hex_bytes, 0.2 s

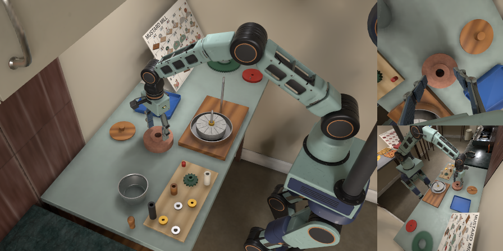R -119 998 951, -1 100 0, -68 -1 73, 80. Base. Camera 1070, 0 72 70, 100 0 0

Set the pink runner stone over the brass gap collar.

8017FE8988008008006B4800800800
